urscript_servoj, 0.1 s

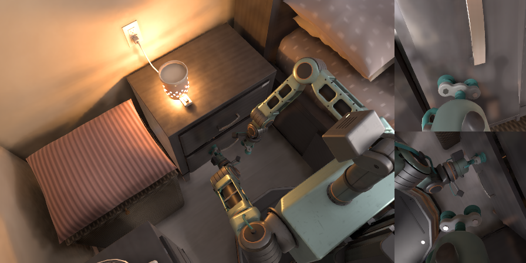R joints 98 6 40 101 29 5 105, 469 -49 258, 8 20 -98, 97 -26 2, 40. L joints 54 -11 16 43 -1 71 43, 608 60 124, 99 -4 -16, -13 45 -88, 0. Torso joints 383. Camera 42 390 1595, 42 -19 -88, -55 -83 -8
servoj([1.7084, 0.1114, 0.6915, 1.7592, 0.5014, 0.0850, 1.8297]) # right
rq_move(0) # right
servoj([0.9425, -0.1835, 0.2785, 0.7547, -0.0197, 1.2371, 0.7536]) # left
rq_move(255) # left
set_torso([0.383])

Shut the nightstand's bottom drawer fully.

servoj([1.7078, 0.1110, 0.6915, 1.7572, 0.5013, 0.0830, 1.8290]) # right
servoj([0.9357, -0.1841, 0.2774, 0.7271, -0.0199, 1.2113, 0.7535]) # left
